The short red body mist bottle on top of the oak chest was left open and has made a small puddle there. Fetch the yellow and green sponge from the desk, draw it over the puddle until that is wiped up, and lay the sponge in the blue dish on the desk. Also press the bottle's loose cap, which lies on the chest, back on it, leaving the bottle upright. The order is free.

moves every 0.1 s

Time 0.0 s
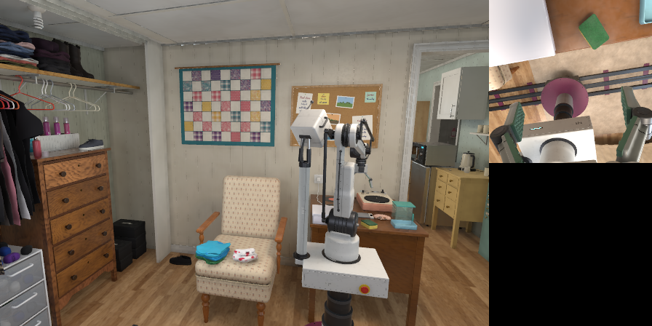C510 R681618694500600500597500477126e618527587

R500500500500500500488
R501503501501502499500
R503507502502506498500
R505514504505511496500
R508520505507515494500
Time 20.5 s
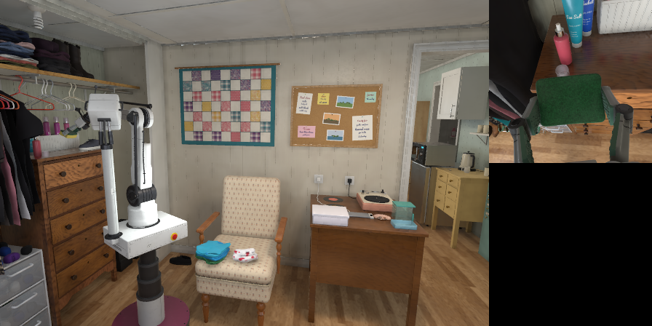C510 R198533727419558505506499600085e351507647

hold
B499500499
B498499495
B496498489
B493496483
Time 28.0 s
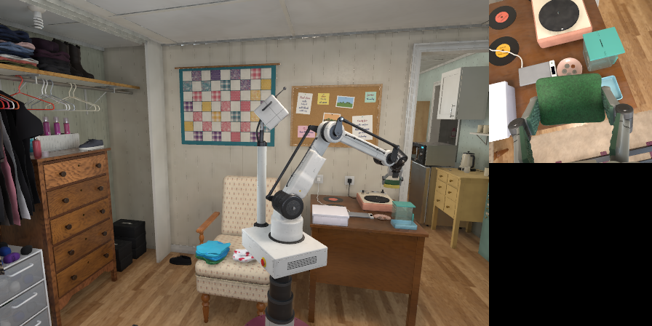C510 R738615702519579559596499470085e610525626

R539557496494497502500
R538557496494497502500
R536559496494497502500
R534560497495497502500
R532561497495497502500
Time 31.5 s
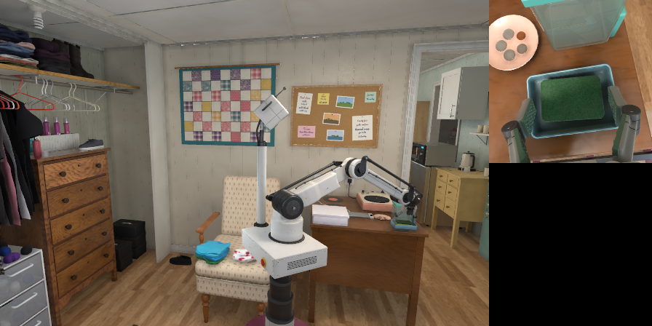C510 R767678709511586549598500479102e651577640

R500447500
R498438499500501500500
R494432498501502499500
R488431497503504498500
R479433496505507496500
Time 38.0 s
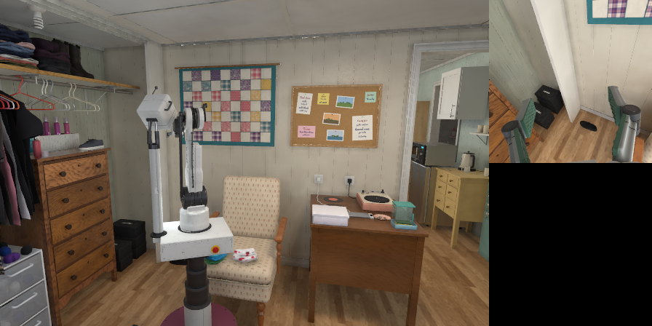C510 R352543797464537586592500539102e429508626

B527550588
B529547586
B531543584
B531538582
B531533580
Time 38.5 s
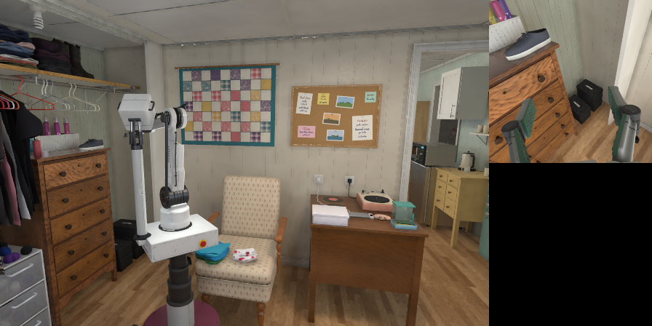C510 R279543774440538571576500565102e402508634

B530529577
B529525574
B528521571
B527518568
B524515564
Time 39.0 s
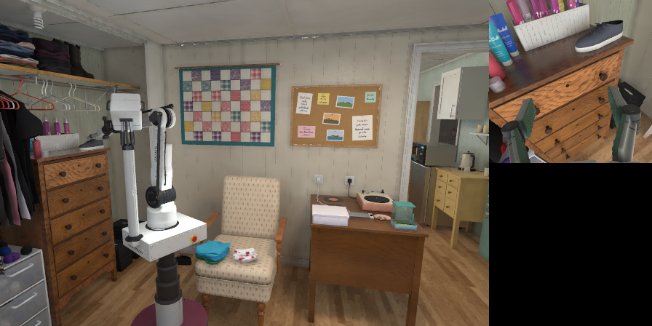C510 R230543744424537553557500582102e384508639

B522512560
B520510555
B518508551
B516506547
B513505543
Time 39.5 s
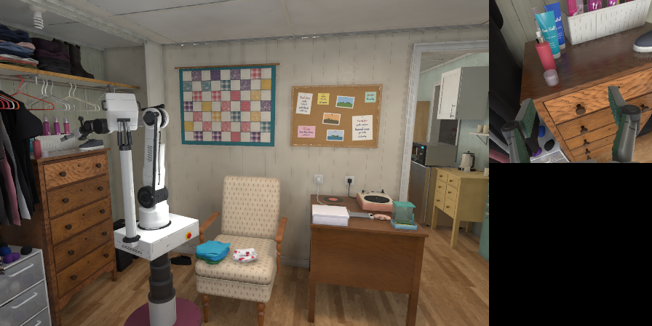C510 R203543716415537538541500591102e374508643

B511504538
B509502533
B508502528
B506502523
B505501518
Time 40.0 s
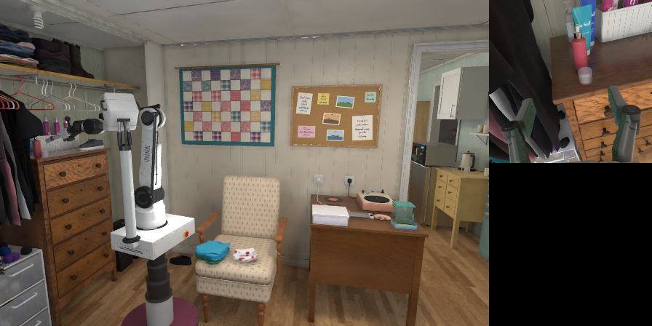C510 R192543699412537529531500595102e369508644

B503500513
B502500508
hold
hold
hold
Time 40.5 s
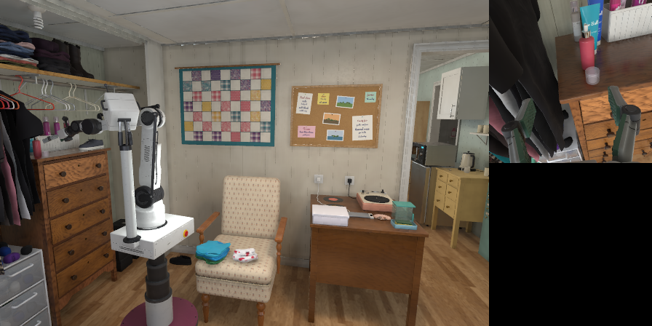C510 R190543696411537527529500596102e368508644

hold
hold
R494505506500501500466
R488510512500502500500
R478517522500503500500
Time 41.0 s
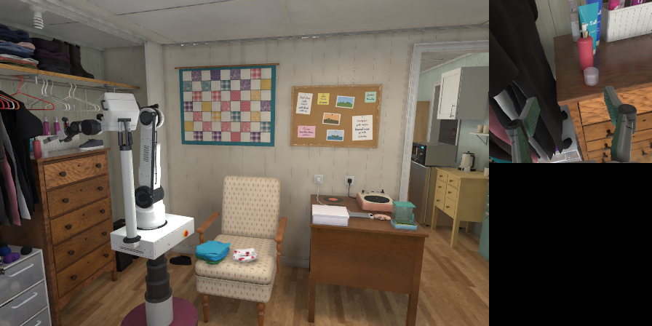C510 R188545698411537528530500595087e366507645

R472522528500504500500
R467525533500504500500
R465528535500505500500
R466527534500505500500
R469525532500505499500
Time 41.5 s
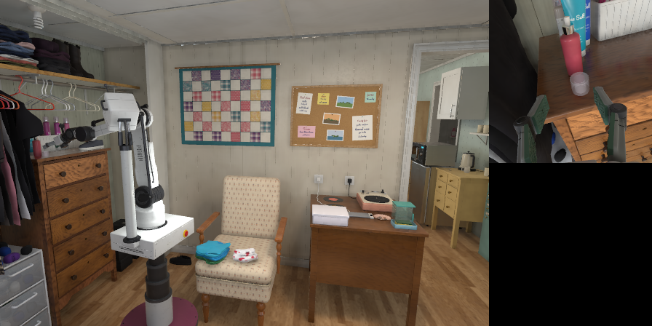C510 R174556712413537533536500593068e349507650

R475520525500504499500
R481515518
R489509510
hold
R499501502
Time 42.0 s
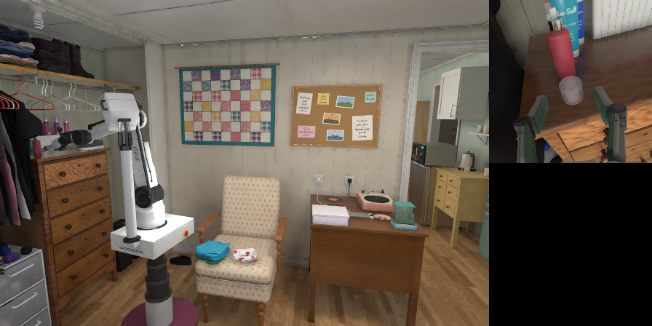C510 R168561718414538536538500592068e338509654

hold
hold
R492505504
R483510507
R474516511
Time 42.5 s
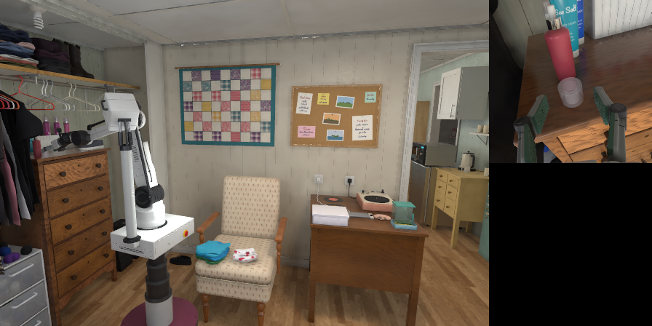C510 R165562719415538536538500592068e336509655

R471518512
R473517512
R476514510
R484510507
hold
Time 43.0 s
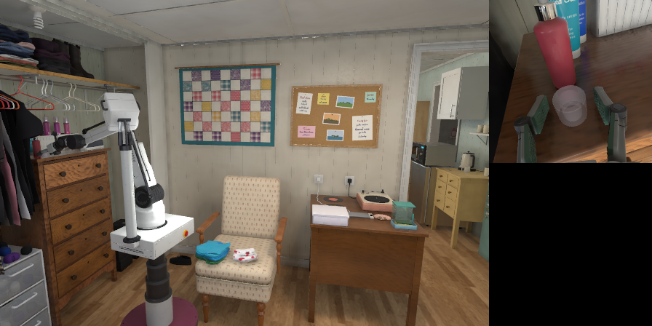C510 R155568723414538536538500592068e324512659

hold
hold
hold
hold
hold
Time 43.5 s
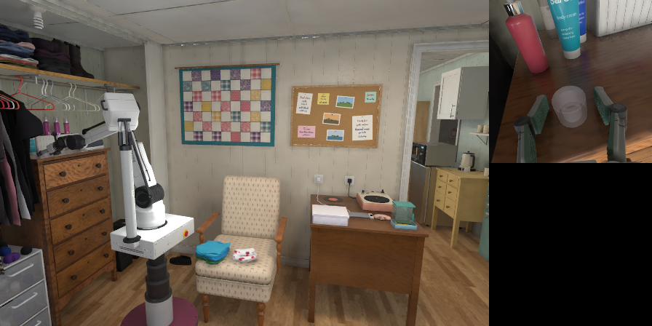C510 R155569723415538536538500592068e324512660

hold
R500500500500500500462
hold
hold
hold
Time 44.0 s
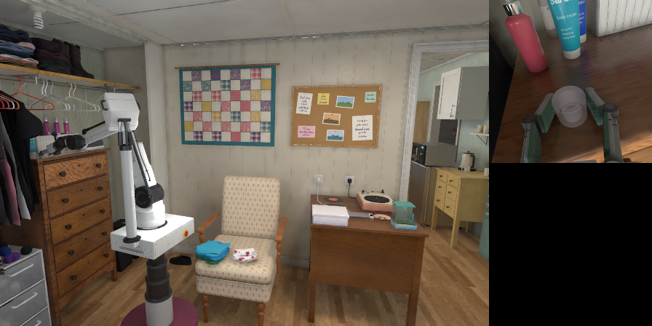C510 R155569723415538536538500592039e324512660

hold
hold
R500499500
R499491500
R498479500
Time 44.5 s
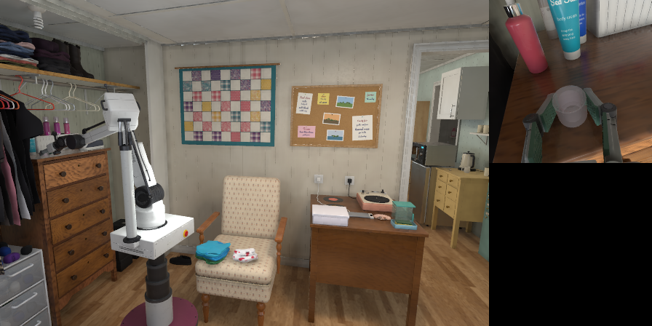C510 R155567723415538536538500592038e324512660

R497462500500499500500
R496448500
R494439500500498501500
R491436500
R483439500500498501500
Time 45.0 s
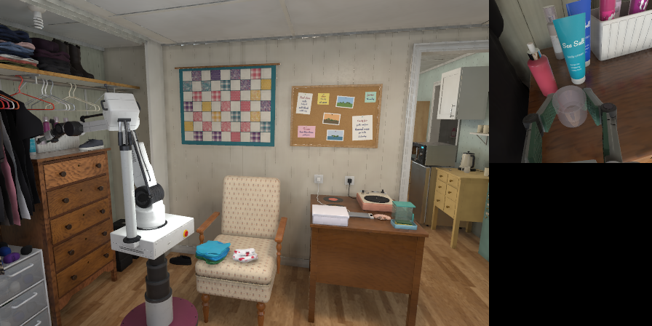C510 R152545723414538534537500593038e326512659

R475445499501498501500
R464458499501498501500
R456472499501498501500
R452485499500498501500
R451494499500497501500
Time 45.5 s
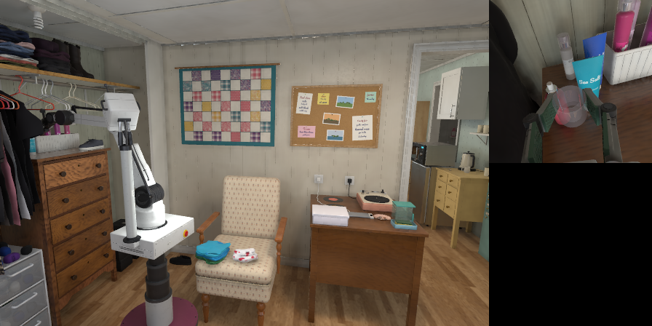C510 R137531723413538532534500594038e314516662

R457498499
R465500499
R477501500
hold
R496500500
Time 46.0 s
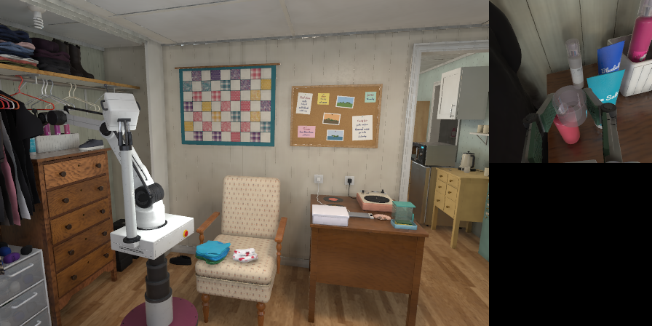C510 R125531723412538530533500595038e301523665

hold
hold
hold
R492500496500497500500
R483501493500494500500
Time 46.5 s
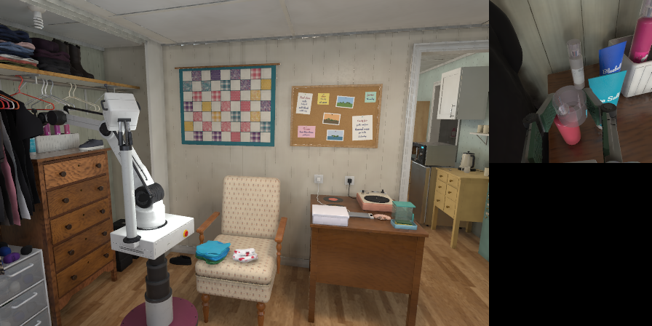C510 R124531722412538529531500595038e300524666

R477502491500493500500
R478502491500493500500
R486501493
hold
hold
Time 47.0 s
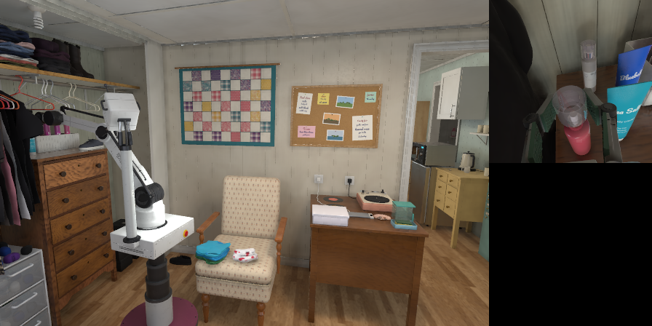C510 R117532719410538523524500597038e294528667

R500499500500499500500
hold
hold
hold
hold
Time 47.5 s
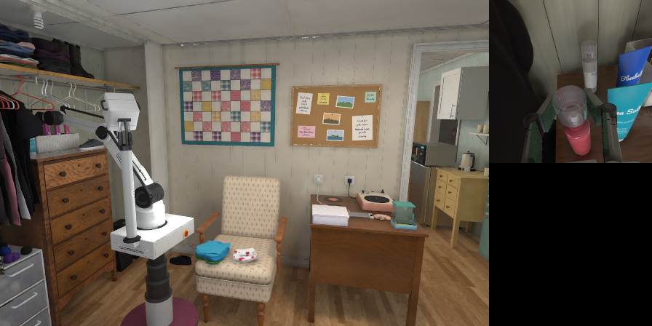C510 R117531719410538522524500597038e294528668

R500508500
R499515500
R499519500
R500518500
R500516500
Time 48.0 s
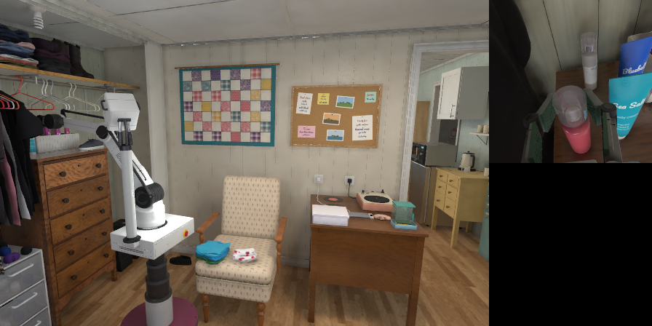C510 R117537719410538522524500597038e294528667

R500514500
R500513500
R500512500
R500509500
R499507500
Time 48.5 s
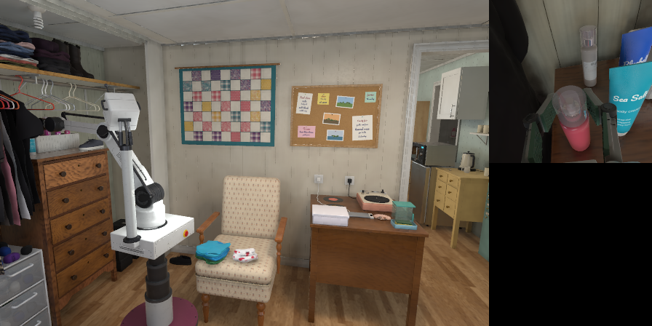C510 R118541719410537522524500597038e295527667

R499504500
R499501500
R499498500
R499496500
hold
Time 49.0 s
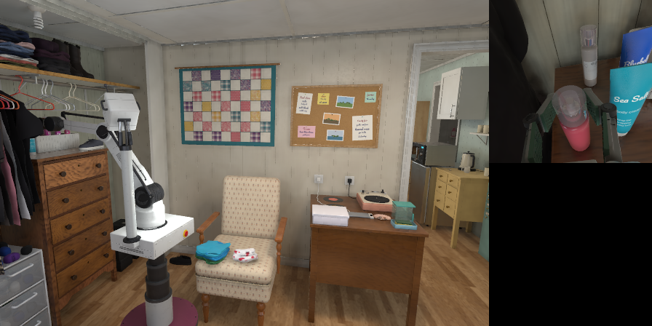C510 R117540719410538522524500597038e295527667

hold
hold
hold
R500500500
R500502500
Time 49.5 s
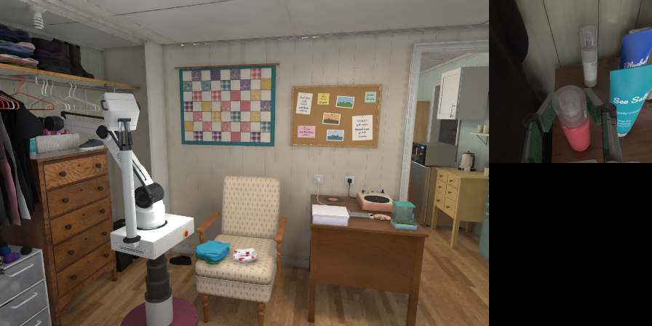C510 R117540719410538522524500597038e295528667

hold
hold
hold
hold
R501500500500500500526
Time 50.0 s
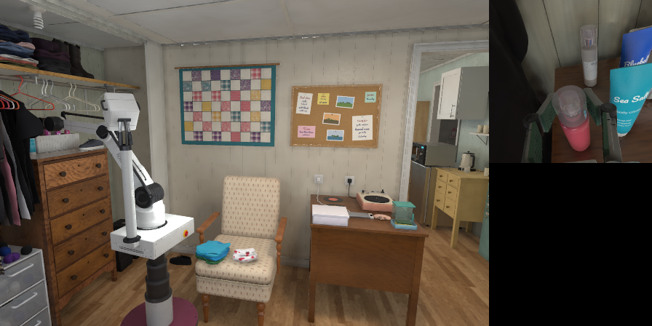C510 R117541719410538522524500597038e295528667

hold
hold
R500500500
hold
hold
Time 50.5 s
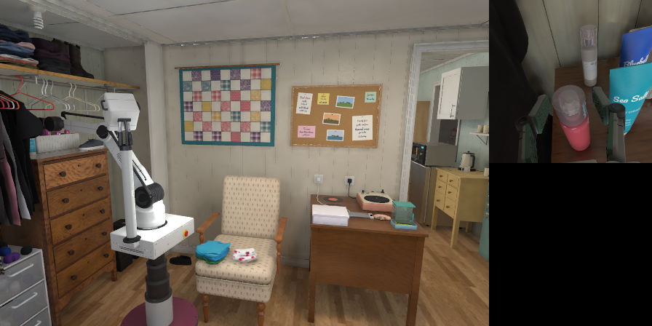C510 R117540719410538522524500597064e295527667

R506499498
R518498495
R534496491
R548494488
R557493486
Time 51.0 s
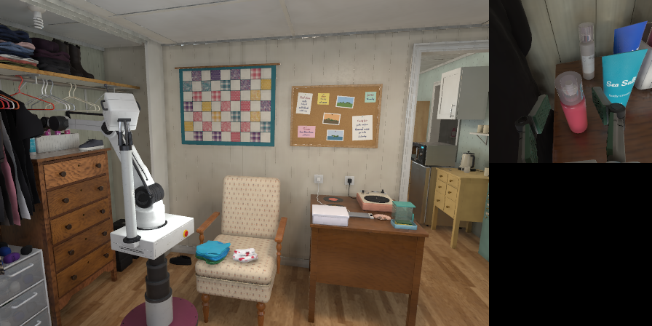C510 R128539716410537522524500597064e304521664

R560493485500500500500
R556494486
R545495489
R531497492
R516498496
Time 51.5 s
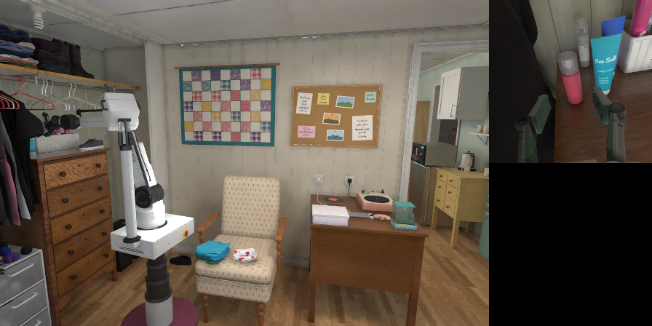C510 R148537712410537522524500597064e325512658

hold
hold
hold
hold
hold
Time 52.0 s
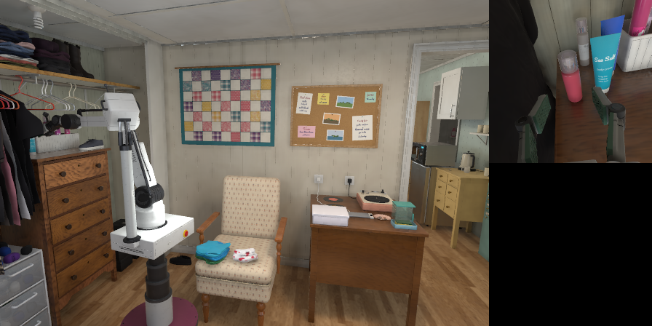C510 R149537711410538522524500597064e327511658

hold
hold
hold
hold
hold
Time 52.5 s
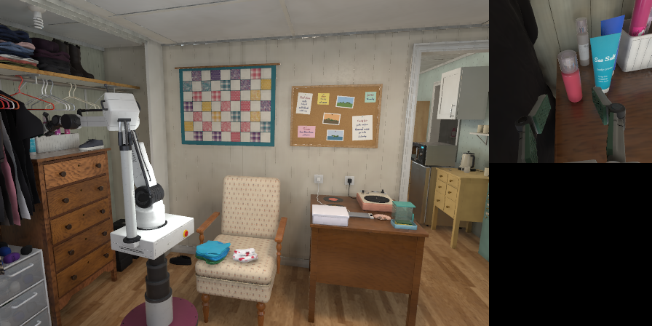C510 R149537711410538522524500597064e327511658

hold
hold
hold
hold
hold
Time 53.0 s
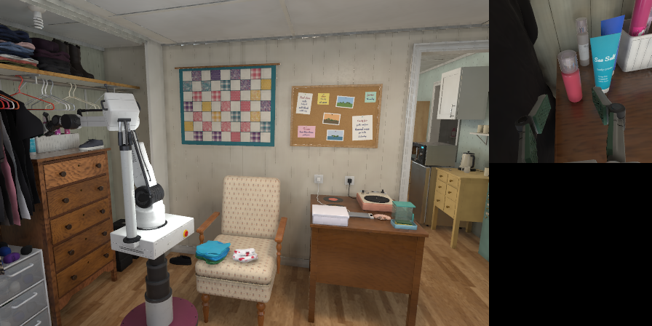C510 R149537711410538522524500597064e327511658

done
